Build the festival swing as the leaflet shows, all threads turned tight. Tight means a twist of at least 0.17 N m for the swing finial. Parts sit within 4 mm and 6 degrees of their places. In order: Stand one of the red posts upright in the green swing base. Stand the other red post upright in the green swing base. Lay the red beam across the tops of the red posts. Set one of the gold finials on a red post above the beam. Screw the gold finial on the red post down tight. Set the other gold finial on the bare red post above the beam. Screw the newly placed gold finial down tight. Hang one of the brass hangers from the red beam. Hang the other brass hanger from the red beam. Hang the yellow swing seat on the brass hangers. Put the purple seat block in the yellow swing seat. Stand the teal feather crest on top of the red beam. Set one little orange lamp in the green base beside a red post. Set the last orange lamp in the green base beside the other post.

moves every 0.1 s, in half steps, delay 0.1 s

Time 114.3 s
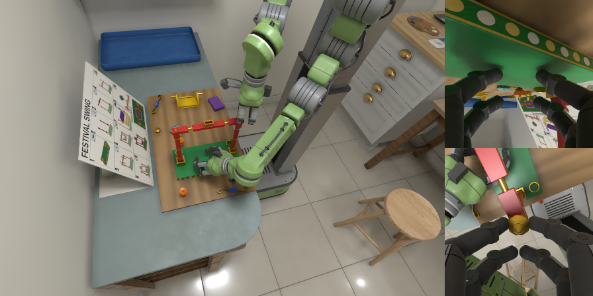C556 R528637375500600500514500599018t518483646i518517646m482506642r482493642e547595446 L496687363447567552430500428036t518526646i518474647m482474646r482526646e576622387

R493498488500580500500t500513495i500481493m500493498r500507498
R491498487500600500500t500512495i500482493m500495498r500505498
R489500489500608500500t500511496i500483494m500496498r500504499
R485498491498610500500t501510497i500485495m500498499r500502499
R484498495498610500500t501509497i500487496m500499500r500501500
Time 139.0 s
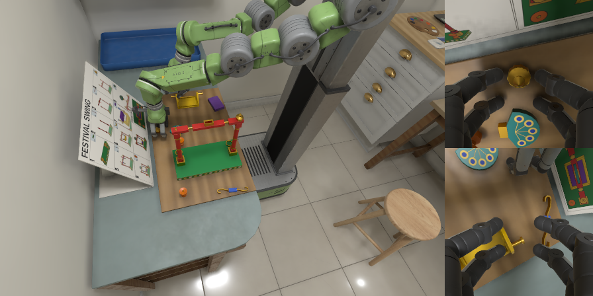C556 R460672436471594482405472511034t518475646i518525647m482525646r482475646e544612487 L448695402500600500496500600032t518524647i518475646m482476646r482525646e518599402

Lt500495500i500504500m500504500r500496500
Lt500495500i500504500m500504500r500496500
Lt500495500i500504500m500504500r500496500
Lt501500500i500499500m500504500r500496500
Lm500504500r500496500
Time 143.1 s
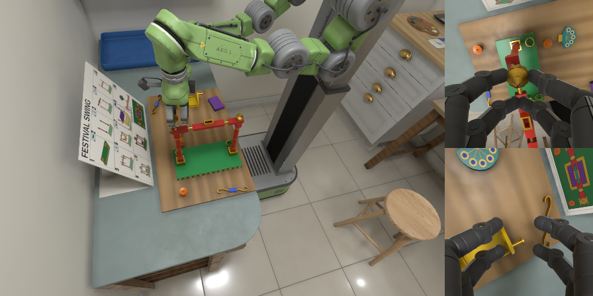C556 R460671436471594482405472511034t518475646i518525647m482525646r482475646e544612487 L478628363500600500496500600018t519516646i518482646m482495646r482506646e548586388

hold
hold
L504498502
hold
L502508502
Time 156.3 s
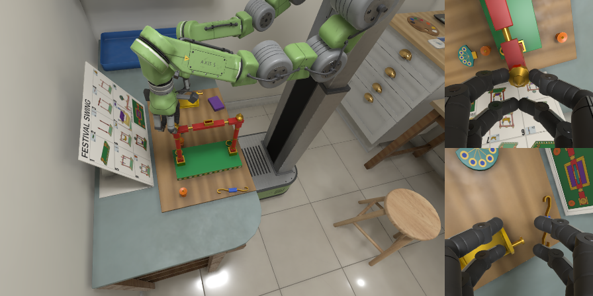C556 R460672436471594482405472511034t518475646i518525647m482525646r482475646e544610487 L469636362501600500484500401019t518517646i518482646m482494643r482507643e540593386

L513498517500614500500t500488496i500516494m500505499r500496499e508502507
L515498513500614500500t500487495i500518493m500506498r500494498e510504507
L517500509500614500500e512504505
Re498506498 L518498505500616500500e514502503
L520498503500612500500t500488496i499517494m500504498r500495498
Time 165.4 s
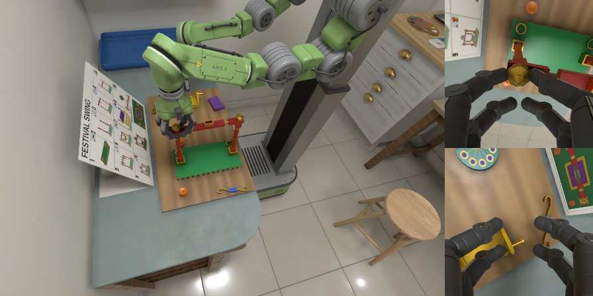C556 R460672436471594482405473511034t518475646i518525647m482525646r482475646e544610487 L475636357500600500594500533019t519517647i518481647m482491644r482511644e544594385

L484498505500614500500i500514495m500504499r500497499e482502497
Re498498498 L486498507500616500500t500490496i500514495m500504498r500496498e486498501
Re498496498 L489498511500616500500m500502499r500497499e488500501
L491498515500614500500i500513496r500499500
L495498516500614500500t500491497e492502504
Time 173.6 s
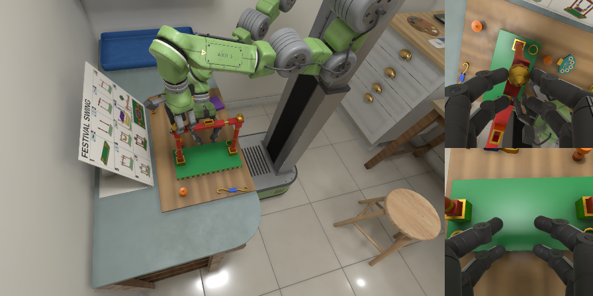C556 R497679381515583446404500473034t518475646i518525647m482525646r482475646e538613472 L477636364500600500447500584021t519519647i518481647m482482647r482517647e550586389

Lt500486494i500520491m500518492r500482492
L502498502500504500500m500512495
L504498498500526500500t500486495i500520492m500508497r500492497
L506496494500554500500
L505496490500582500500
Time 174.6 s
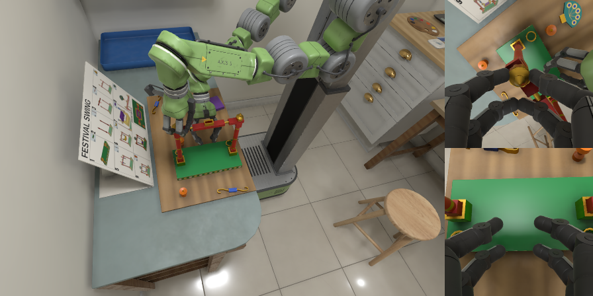C556 R497679381515583446404500473034t518475646i518525647m482525646r482475646e538613472 L478636360500600501544499590018t518517646i518483647m482494643r482506643e548590387

L488498493498614500500t500490496i500514495m500502499r500497499
L486498497500614500500t500491497i500512496m500501500r500499500
L486498501500614500500t500492497i500511496m500499500r500499500
L484498503500614500500r500501500e484500497
L486498505500614500500t500493497i500510496m500499500e486494499
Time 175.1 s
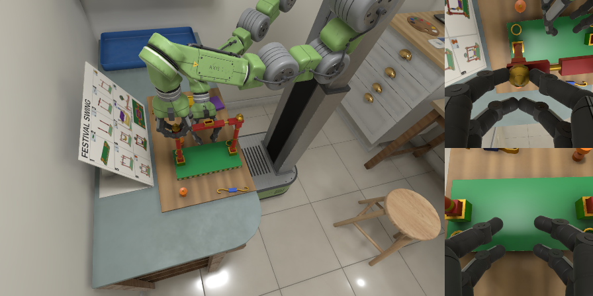C556 R497679381515583446404500473034t518475646i518525647m482525646r482475646e538613472 L474636357501600500600499503018t518517647i518483647m482493643r482507643e543594384

Re498498498 L487498509500614500500r500501500e486500499
L489498513500616502500e488504503
Re498498498 L491498517500614500500t500490497i500513496m500503499r500497499e490504505
L495496518500614500500t500489496i500515494m500505498r500495498e494500506
L497498520500614500500m500505498e498498506
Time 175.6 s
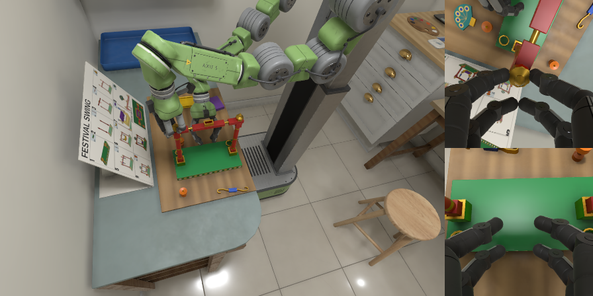C556 R497679381515583446404500473034t518475646i518525647m482525646r482475646e538612472 L470636359501600500550500413018t519517646i518483647m482492643r482507643e540594385

L501498520500614500500t500490496e503498508
R502500502 L505498520500614500500t500491496i500514495m500502499r500498499e503504508
R504512496 L509498517500614500500i500513495e508502507
R507524490 L513498517500614500500t500491497i500513496m500501500r500499500e510498507
R509528487 L515498513500614500500i500514495m500502499r500498499e510500505
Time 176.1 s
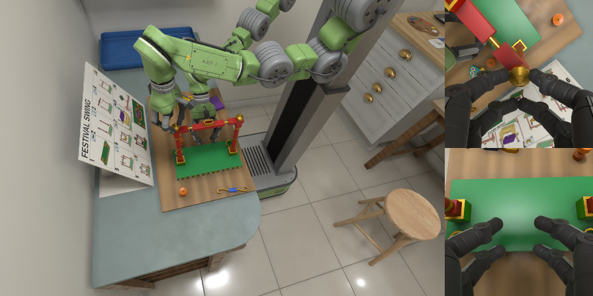C556 R497681380515583446404500473034t518475646i518525647m482525646r482475646e538612471 L470636364500600499447500415018t519517646i518483647m482493643r482506643e541594387

R509530489e498506494 L517498511500614500500t500490496m500503498r500497498e510502505
R505522492 L518498507500614500500e512500503
R502514498e496498492 L518498503500612500500e510506501
R502512502 L516498501500592500500
R502510502 L512498501500568500500t500490496i500516494m500504499r500496499
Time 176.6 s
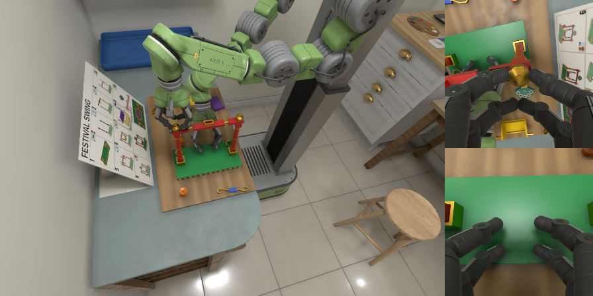C556 R499687378515583446404500473034t518475646i518525647m482525646r482475646e537613468 L474636366500600500400500506018t519517646i518483647m482493642r482506642e545595389

L506498502500538500500t499489496
Rr500500501 L502498500
R502510504500500500500m500502501 L500498500500502500500r500496498
hold
Lt500492497i500511496m500502499r500498499
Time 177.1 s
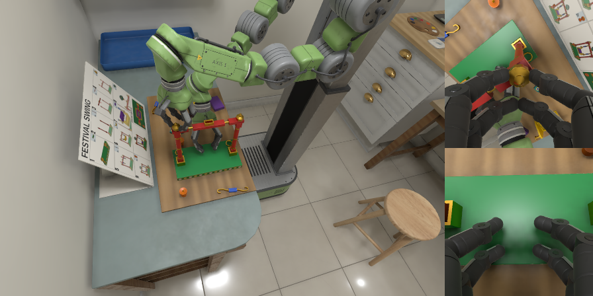C556 R498687377515583446404500473034t518475646i518525647m482524646r482475646e536613468 L475636366500600500407500538018t518517646i518483647m482493643r482506643e546597388

L502498500t500497499i500504499m500501500r500499500
Rm500503501 Lt500501500i500499500m500499500r500501500
Lt500501500i500499500m500499500r500501500
Rr500500502 Lt500502500i500498500m500498500r500502500
Lt500502500i500498500m500497500r500503500
Rm500504502 Lt500505500i500495500m500491501r500508501
Lm500489502r500512502
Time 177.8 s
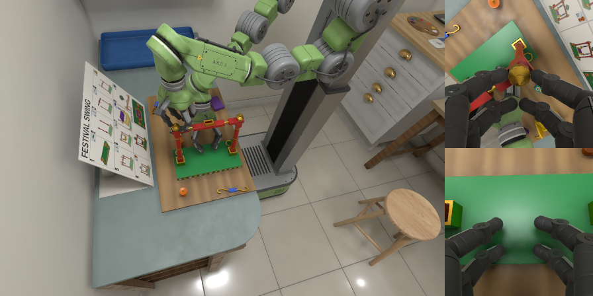C556 R498687378515583446404500473034t518475646i518525647m482524646r482475646e536613468 L475636366499600500407499538024t518520647i518480647m482491643r482509643e546597388

Lt500502500m500489503r500511503
Lr500508502
L500498502500496500500m500495502
Rm500504501 L496496502500474500500r500503501
L492496503500448500500m500498500
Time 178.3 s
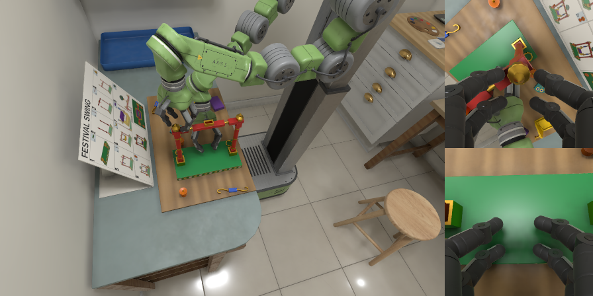C556 R498687378515583446404500473034t518475646i518525647m482524647r482475647e536613468 L475636366499600500407499537031t518524647i518476647m482478646r482522646e546597388

L488498501500420500500
L486498499500400500500
L486498497500392500500
Rm500504500r500499500 L486498495500388500500
L487500491500388500500
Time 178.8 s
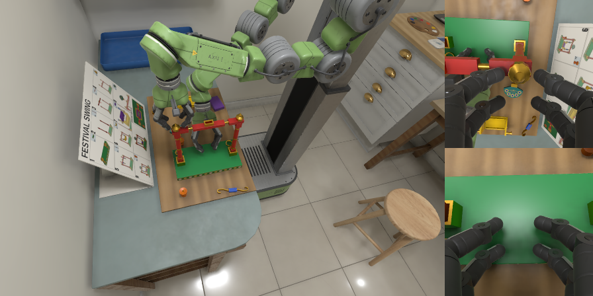C556 R498687378515583446404500473034t518475646i518525647m482524647r482475647e536613468 L472635366500600500408500461031t518524647i518476647m482476646r482523647e544591388

L489500487500390500500
Rm500504501 L493500484500390500500e492484493
L495498486498390500500e492494493
Re500502500 L499498486498390500500e494502492
Rm500505501 L503500484500388500500e497498492
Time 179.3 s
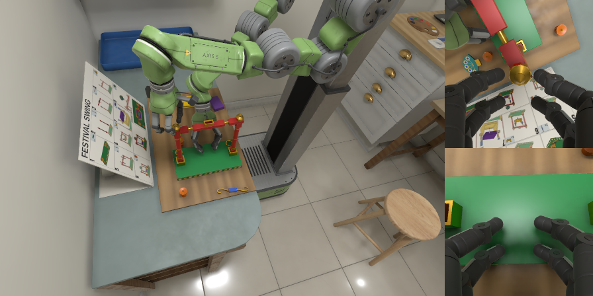C556 R498687377515583446404500473034t518475646i518525647m482525646r482475646e536613468 L469635362500600500488500401031t518524647i518476647m482476646r482523647e541586387

L507500484500388500500e501500492
L509498485500390500500e504504494
Rm500504502r500500502 L513500489500390500500e508502496
L516498493500388500500e510500497
L516500495500388500500e512506499
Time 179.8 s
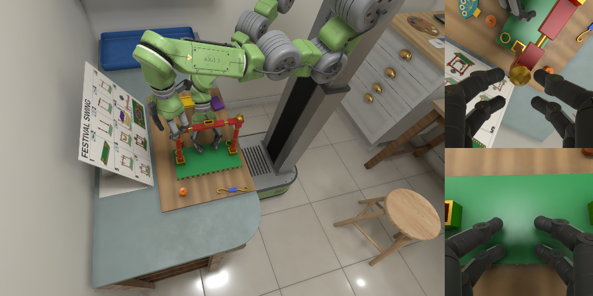C556 R498687377515583446404500473034t518475646i518525647m482526646r482475646e536613468 L471635358501600500580500441031t518524647i518476647m482476646r482523647e542586385

L518500497498390500500e512508501
Rm500503501r500499501 L516498501500390500500e514506503
Re500502500 L516500505500388500500e512508503
L516500507500390500500e512510505
Re500502500 L515500511500390500500e512510505
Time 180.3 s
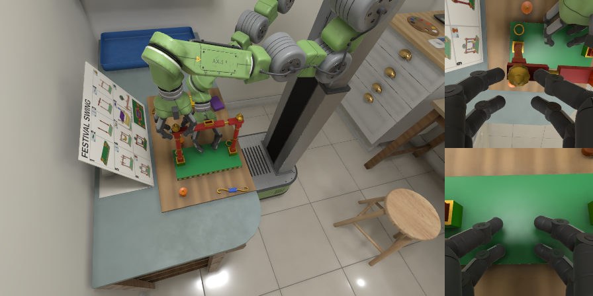C556 R498687378515583446404500473034t518475646i518525647m482526647r482475647e536613468 L476635358500600500591500541031t518524647i518476647m482476646r482523647e546588385

Rm500503501e500500500 L511498513500388500500e508508507
L509500515500388500500e506506508
Re500502500 L505500518500388500500e504506508
L503500518500392500500e502504506
Rm500502501 L499500514500410500500
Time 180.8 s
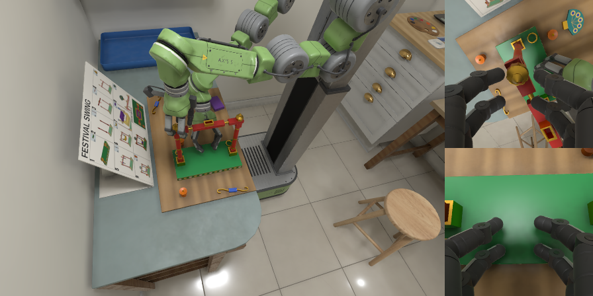C556 R498687378515583446404500473034t518475646i518525647m482526647r482475647e536612468 L478636361500600500510500599031t518524647i518476647m482476646r482523647e549590388

L499502510500434500500
Rr500499500 L498502506500464500500
Rm500502500 L500500502500488500500
hold
hold
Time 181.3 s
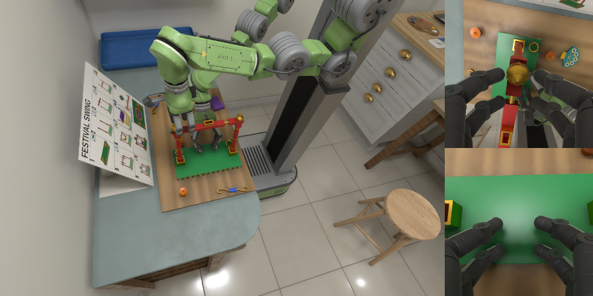C556 R498687377515583446404500473034t518475646i518525647m482525647r482474647e536612468 L478636364500600500459500591031t518524647i518476647m482476646r482523647e549588389

hold
hold
Rm500502501
L500500500
Rr500500501
hold
hold
L502502500
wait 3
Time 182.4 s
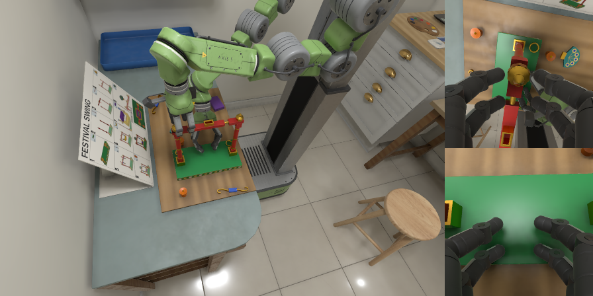C556 R498687377515583446404500473034t518475646i518525647m482525646r482475646e536612468 L478636363500600500460500592031t518524647i518476647m482476646r482523647e549589388

L500500502t500495500i500506500m500505500r500495500
Rm500501501
Rr500500502 Lt500495500i500506500r500494500
Lt500495500i500505500m500505500r500495500
Lt500499500i500502499m500501500r500499500
Rr500500501 Lt500495498i500510496m500507498r500493497
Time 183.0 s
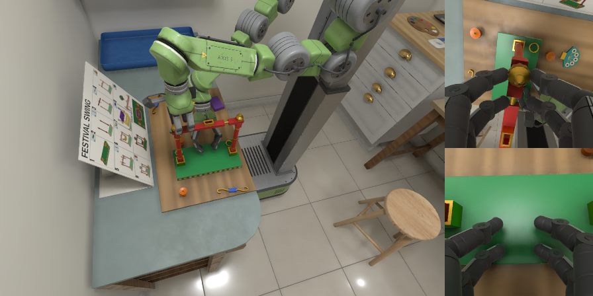C556 R498687378515583446404500473034t518475646i518525647m482525647r482475647e536612468 L478636363500600500460500592020t518518647i518481648m482482646r482517647e549589388

Lt500490496i500517493m500513495r500486494
Lt500487494i500519492m500516493r500484493
L502498498500512500500t500487494i500519492
L502498494500534500500t500488495m500506498
L501498490500562500500i500518493m500505498r500495498
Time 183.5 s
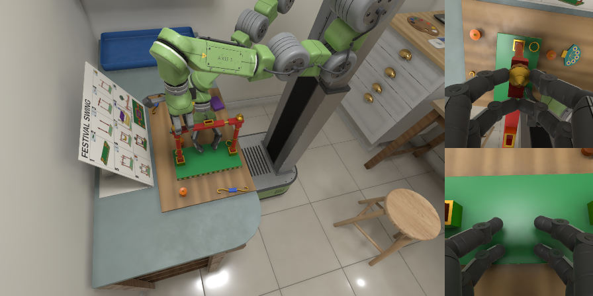C556 R498687378515583446404500473034t518475646i518525647m482525647r482475647e536612468 L478636363500600500466500594017t518517646i518483646m482493642r482505642e549589388

L501498488500586500500
L499498486500598500500
L497498486500602500500
L495498486500604500500
L491498489500604500500
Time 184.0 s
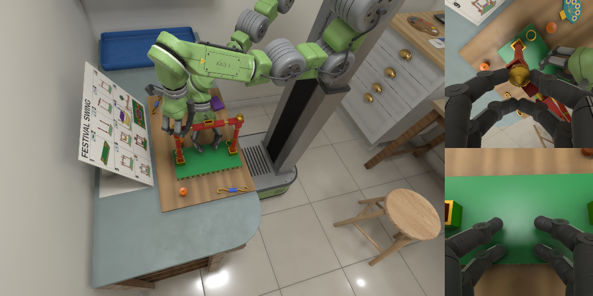C556 R498687378515583446404500473034t518475646i518525647m482525647r482475647e536612468 L477636359500600500549500587017t518517646i518483646m482493642r482505642e547592387

Rr500499500 L489498491500604500500
Rr500499500 L488500493500604500500e484504493
Rm500501500r500499500e500502500 L486500497502604500500e484498493
Rm500501500r500501500 L486498499502604500500
L486498503500604500500t500489496i500517493m500504498r500496498e484502497
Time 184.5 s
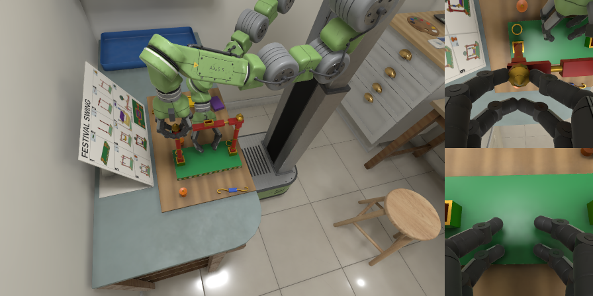C556 R498687377515583446404500473034t518475646i518525647m482525647r482474646e536612468 L474637357501600500600499508017t518517646i518483646m482493642r482505642e543594384

Re500502500 L486498505500602500500e488498501
Re500500500 L488498507500592500500e488500501
Rr500501501 L493498508500574500500
L496498506500548500500
L498498502500522500500
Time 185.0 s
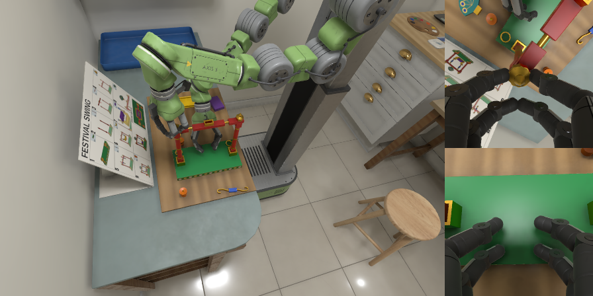C556 R498687377515583446404500473034t518475646i518525647m482525646r482475646e536611468 L470637358501600500574499432018t518517646i518483646m482493642r482505642e540595384

Rm500500501
hold
Li500516494
Rr500501501 Lt500482492i500525488m500513493r500488493
Lt500475487i500535480m500522486r500478486
L500498502500510500500t500474486i500536479m500523486r500478486
L498498504500526500500t500473486i500537479m500523486r500477486e498498502
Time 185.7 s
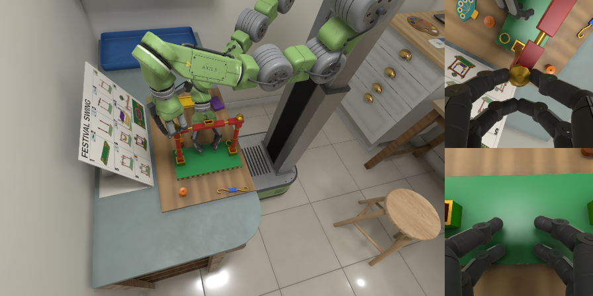C556 R498687377515583446404500473034t518475646i518525647m482525647r482475647e536611468 L470637358501600500569499428016t518516646i518484646m482494641r482504641e539595384

L497498508500546500500
Re500506500 L497498510500566500500e498494504
L497498510500568500500
L499500510500556500500
L500500506500538500500
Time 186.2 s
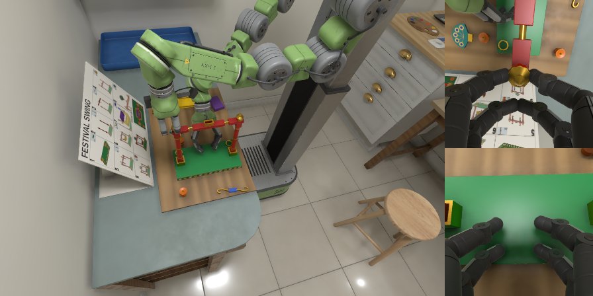C556 R498687377515583446404500473034t518475646i518525647m482525647r482475647e536611468 L469637360500600500526500403016t519516646i518484646m482494641r482504641e539595385

hold
hold
hold
L500498504500516500500
L500498506500532500500
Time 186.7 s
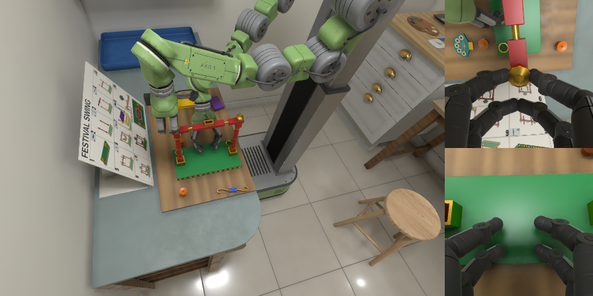C556 R498687377515583446404500473034t518475646i518525647m482525647r482475647e536611468 L469637361500600500513500401016t519516646i518484646m482494641r482504641e539596385

L502498506500536500500
L502498506500534500500
Rr500502500 L500500506500522500500
hold
hold
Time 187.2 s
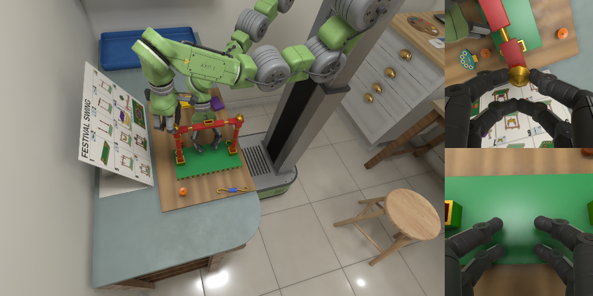C556 R498687377515583446404500473034t518475646i518525647m482525647r482475647e536611468 L469637362500600500487500401016t519516646i518484646m482494641r482504641e539597386

L502498500
Rm500499500 L502498500500502500500
L502498504500516500500
L502498506500530500500
L502500506500536500500
L504500506500536500500
L504498506500522500500
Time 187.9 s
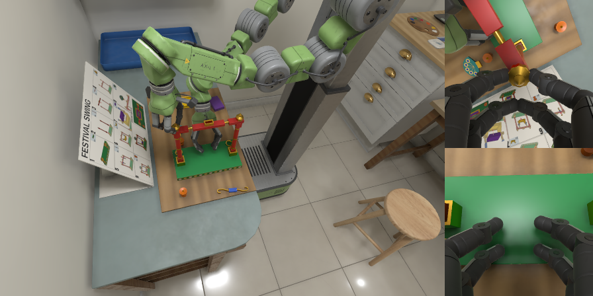C556 R498687377515583446404500473034t518475646i518525647m482525647r482475647e536612468 L469637363500600500469500405016t519516646i518484646m482494641r482504641e539598386

L502498502500508500500i501538479
Li501538479
Li501538479
L502500502500502500500i502538479
L502500504500516500500i502538479
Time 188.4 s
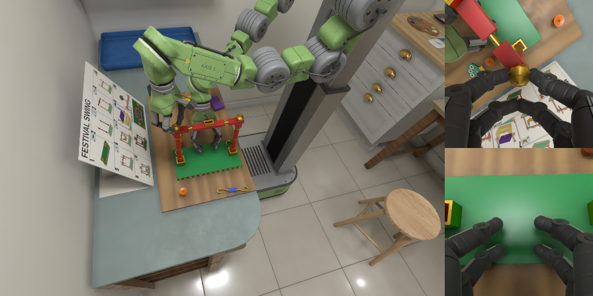C556 R498687377515583446404500473034t518475646i518525647m482525647r482475647e536612468 L469637363500600500460500408016t519516646i518484646m482494641r482504641e539598386

Re500506500 L504500506500530500500i502538479e502496504
L504500506500534500500i502538479
Re500506500 L504500506500532500500i502537478e502494504
L504500504498522500500i502537478
Li502537478
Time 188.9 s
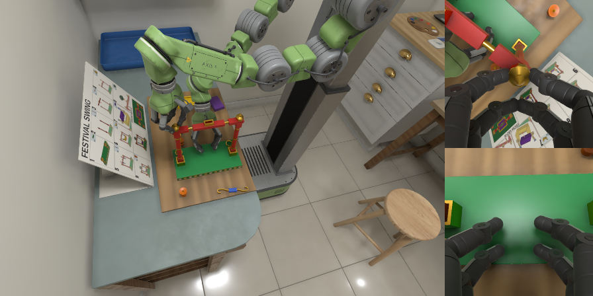C556 R498687377515583446404500473034t518475646i518525647m482525647r482475647e536612468 L470637364500600500439500421016t520516646i518484646m482494641r482504641e540598387

L502500500500502500500i502537479
Rr500503501 Li502537479
L502498502500502500500i502537479
L502498502500508500500i503537479
Rm500500499r500503500 L502500502500514500500i503537478
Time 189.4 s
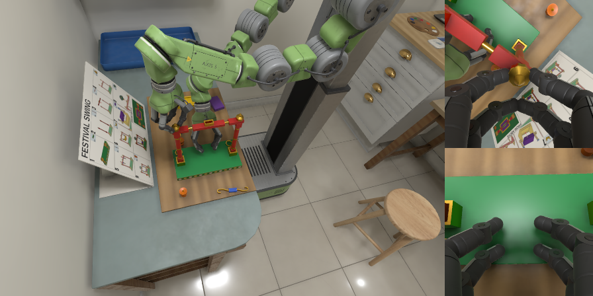C556 R498687377515583446404500473034t518475646i518525647m482525647r482475647e536612468 L470637364500600500437500422016t520516646i518484646m482494641r482504641e540597387

L504500502500518500500i503537478
L504498504500518500500i503538479
L502500502500512500500i503537478
Rm500500501 L502500502i503537478
Li503537478
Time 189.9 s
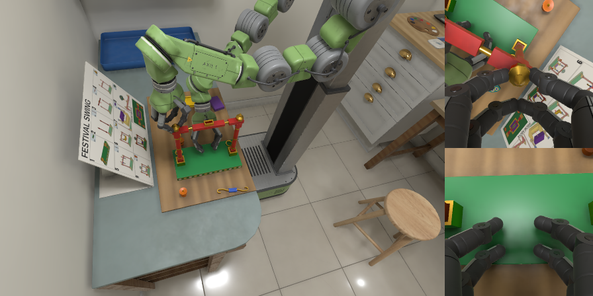C556 R498687377515583446404500473034t518475646i518525647m482525646r482475646e536612468 L470637365500600500429500430016t520516646i518484646m482494641r482504641e540598387

Li504537478
Lt498473486i504537478
Rr500502501 L502500502500508500500i504537478
L504500502500512500500i504537478
Rm500501501 L504500502500514500500i504537478
L502500502500512500500i504537478
Rr500502500 L502500502500508500500i504537478
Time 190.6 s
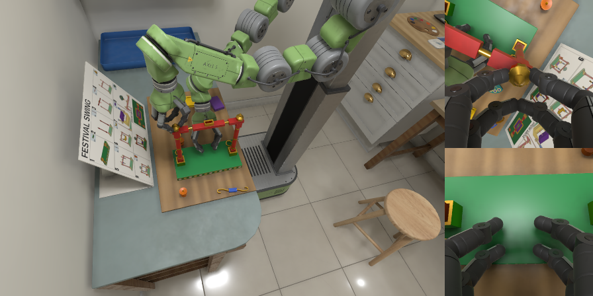C556 R498687377515583446404500473034t518475646i518525647m482524646r482475647e536612468 L471637365500600500424500435016t520516646i518484646m482494641r482504641e540598387

Li505538478
Rm500502500 Li505537478
Li505537478
Li505537478
Rm500502501 L502500500500494500500i505537478
L500502498500484500500i505537478
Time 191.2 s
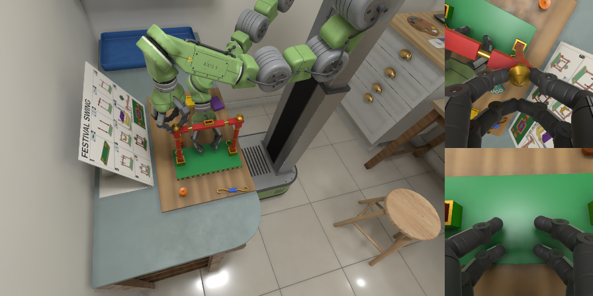C556 R498687377515583446404500473034t518475646i518525647m482525646r482475646e536612468 L471637365500600500423500436016t520516646i518484646m482494641r482504641e540599387

L500502498500482500500i505537478
L500504500500482500500i506537478
Rr500501501 Li506537478
Rm500503501 L502502500i506537479
L502502500500500500500i506537479
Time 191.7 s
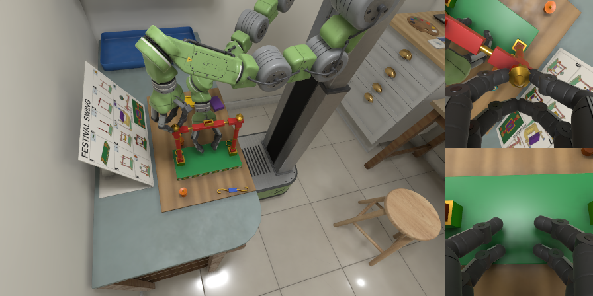C556 R498687377515583446404500473034t518475646i518525647m482524646r482475647e536612468 L470637365500600500433500426016t518516646i518484646m482494641r482504641e540598387

Li506537479
Lt499479491i503529486m500518491r500482491
Lt500493497i502511496m500506497r500494497
Lt500501500i500500501m500499500r500501500
Lt500501500i500499500
Rm500503501 Lt500501500i500498500m500499500r500501500
Lt500501500i500497500m500499500r500502500
Lt500505500i500493500m500493501r500508501
Lt500507500i500491501m500488503r500513503
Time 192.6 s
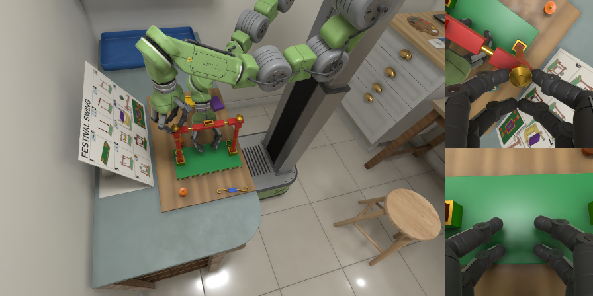C556 R498687377515583446404500473034t518475646i518525647m482525646r482475647e536612468 L470637365500600499433500426021t518520646i518483646m482491642r482507642e540598387

Lt500505500i500490501m500488503r500514503
Rr500500501 Lt500501500i500491501m500490503r500511503
Li500492501
Lm500496501r500504501
Rm500504501
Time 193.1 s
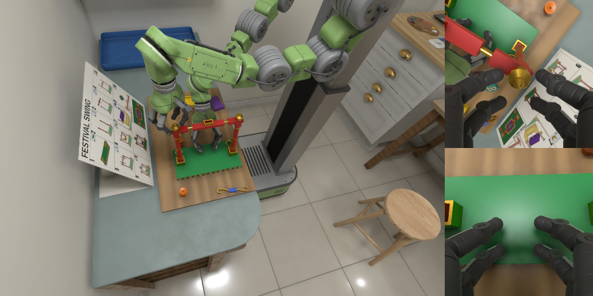C556 R498687377515583446404500473034t518475646i518525647m482525647r482475647e536612468 L470637364500600500433500426035t518526647i518475646m482477646r482523646e540598387

Li500496501
Rr500499500 Li500496502
Lt500498500i500499501m500501500r500499500
Li500501501m500503500r500498500
Lt500494498i500508498m500509497r500492498
L502496504t500490497i500515496m500515495r500486496
L500492504t500501501i500501501m500497501r500502501
Rr500500501 L500492502500496500500t500505502
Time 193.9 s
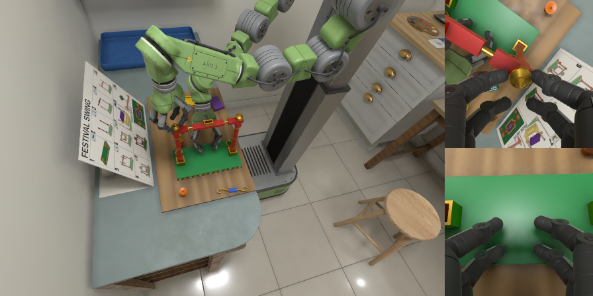C556 R498687377515583446404500473034t518475646i518525647m482525646r482475646e536612468 L470637365500600500433500426020t518519645i518482644m482486643r482515644e540598387

R504510504m500504502e500506500 L500496502500494500500t500506502i500494503m500491503e502486500
Re500506500 L500500502500494500500t500502501i500497501e502490502
L500502500500494500500t500500499i500499500e502494500
Lt500499499e500498498
hold
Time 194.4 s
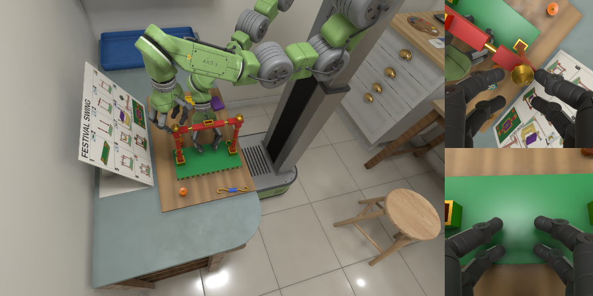C556 R498687377515583446404500473034t518475646i518525647m482525647r482475646e536612468 L470636365501600500436500423032t518524647i518476647m482477647r482523647e540595387

hold
Rm500505501
hold
L500498498
L498498496
hold
Rr500499501
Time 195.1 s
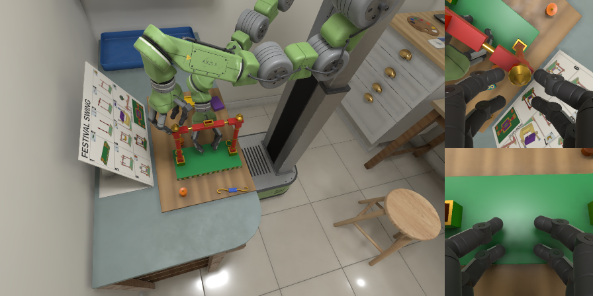C556 R498687377515583446404500473034t518475646i518525647m482525647r482475646e536612468 L470636364500600500436500423032t518524646i518476647m482477647r482523647e540595387

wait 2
Lt500496500i500506500m500505500r500495500
hold
Lt500496500i500506500m500505500r500495500
Lt500496500i500506500m500505500r500495500
Lt500496500i500506499m500505500r500495500
Lt500501500i500501499m500505500r500495500
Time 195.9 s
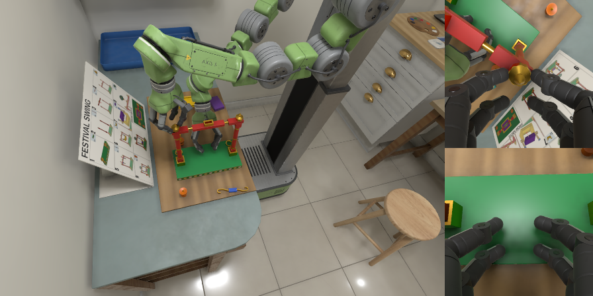C556 R498687377515583446404500473034t518475646i518525647m482525647r482475646e536612468 L470636364500600500436500423021t518519646i518482647m482482647r482518647e540595387

Lt500501500m500505500r500495500
Lm500505500r500495500
Lm500505500r500495500
Lm500505500r500495500
Lm500505500r500495500
